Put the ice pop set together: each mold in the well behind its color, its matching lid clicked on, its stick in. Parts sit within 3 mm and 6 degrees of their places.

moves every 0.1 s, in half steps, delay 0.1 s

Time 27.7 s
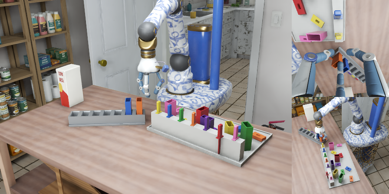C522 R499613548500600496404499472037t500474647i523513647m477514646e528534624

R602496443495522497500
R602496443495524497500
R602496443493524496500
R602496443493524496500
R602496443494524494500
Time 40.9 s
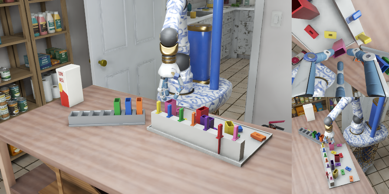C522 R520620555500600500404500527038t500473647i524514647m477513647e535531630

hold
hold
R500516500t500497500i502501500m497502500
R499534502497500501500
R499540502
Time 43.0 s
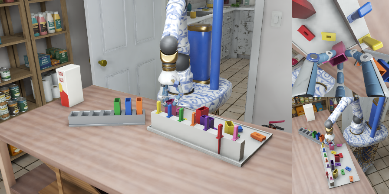C522 R519629555500600499404500527026t500479647i518511646m481510646e535532628

hold
R500478500i487492494
R500452500
R500424500
R497408501
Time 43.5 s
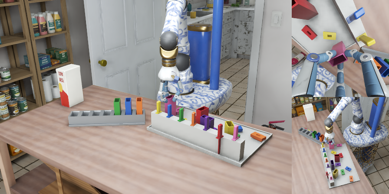C522 R519622555500600499404500527026t500479646i518510646m482511646e535531630

R483402501500496500500
R463408503500488500500
R432434507503478499500
R408462508503470499500
R395482509502466501500
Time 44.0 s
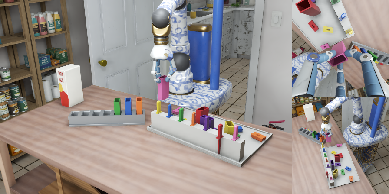C522 R510601556500600499401500516026t500479646i518510646m482511646e535530634

R394488511499466502500
R394490511501466503500
R392492510502466501500
R392492510502464501500
R394492511501464503500m513492493
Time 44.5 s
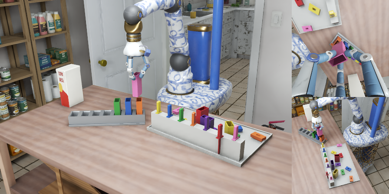C522 R482598559500600500401500485025t500479646i518510646m482511646e526533628

R394492511501466503500
R397498511501466503500
R404520510500468500500
R419546508499472502500
R449572506499484502500
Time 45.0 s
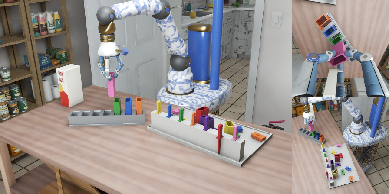C522 R455599562499600500410499456025t500479646i518510646m482510646e513539621

R479582503501494503500
R496570502
R500550500
R502526501i487493494m512491494
hold
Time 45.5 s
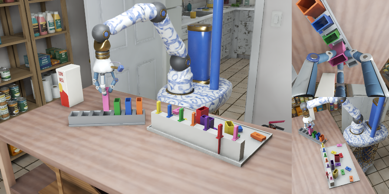C522 R450616562498600500412498452025t500479646i518510646m482510646e509542618

hold
hold
hold
R497506498499500497500
R495512497500500496500
R495518497
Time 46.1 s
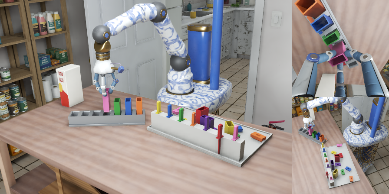C522 R450617562498600500412498452025t500479646i517510646m481510646e508542618

R498522499
R502534501
R500544500
R500544500
R500534500
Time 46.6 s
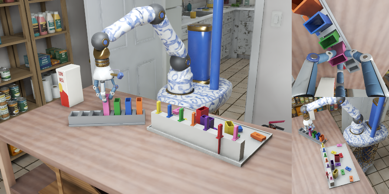C522 R450623562500600500412500452025t500479646i517510646m481510646e507544616

R502518501
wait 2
R499502502i488492494m513492493
Rt500508497i491494496m510494496
Rt500503499i497498499m503498499
Rt500499500i500501500m499500500
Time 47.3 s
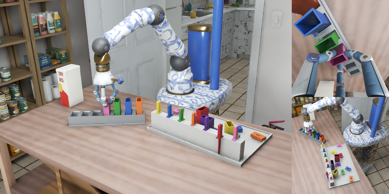C522 R450629561500600500412500452027t500478647i518511647m481511647e506545616

Rt500499500i501501500m499500500
Rt500498500i501501500m498501500
Rt500498500i502501500m498501500
Rt500496500i503502500m497502500
hold
Rt500498500i503501500
hold
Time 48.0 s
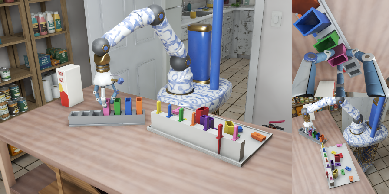C522 R450629562500600500412500452035t500474647i521513647m477513646e506545616

R500500500
hold
R500496500
R500476500
R504454498
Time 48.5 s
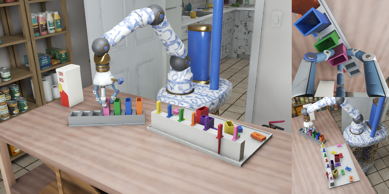C522 R450629561500600500412500452037t500474647i523513647m477513647e506545616

R524440489500494500500
R550436477500488500500
R577448464500482500500
R594464455499480502500
R602480451499478502500
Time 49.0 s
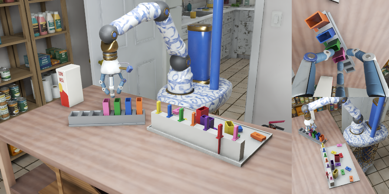C522 R462615556499600499417499444037t500474647i523513647m477513647e512541618

R605488450499476502500
R606492451498476499500
R606494451498476499500
R605496450499476502500
R606496448499476502500
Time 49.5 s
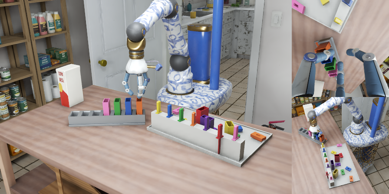C522 R489612543498600498431497428037t500474647i523513647m477513647e522538618

R607496449500476500500
R606496451500476500500
R605496450497476501500
R605494450497476501500
R606496451499476502500
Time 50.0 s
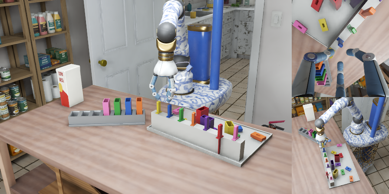C522 R517611530497600497448496414037t500474647i523513647m477513647e529539613

R605498450499476502500
R606502448499476502500
R604508452499476502500
R600522454499478502500
R587536460499482502500
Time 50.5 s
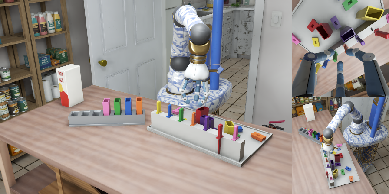C522 R544611517496600496468495405037t500474647i523513647m477513647e538545602

R554544475497488501500
R524542489
R506526499498498499500
hold
hold
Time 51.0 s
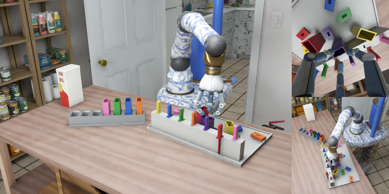C522 R554620513495600495475494403037t500474647i523513647m477513647e543551595

hold
hold
hold
R500516500
R497532501498500499500
R497538501
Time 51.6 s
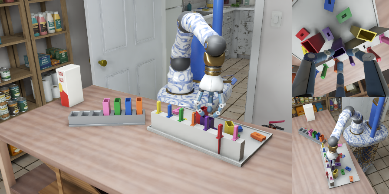C522 R554621513495600495475494403037t500474647i523513647m477513647e543551595

R499530502
R502518501
hold
hold
hold
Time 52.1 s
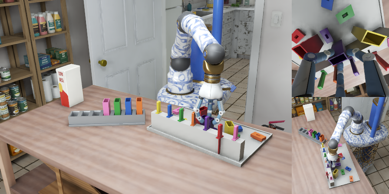C522 R554628513496600494475493403037t500474647i523513647m477513647e542551595

Rt500505500i496497500m504498500
hold
Rt500505500i495497500m504498500
Rt500505500i495497500m504498500
Rt500502499i497498499m503498499
Rt500505497i492496496m507496496
Rt500509496i488493494m512493494
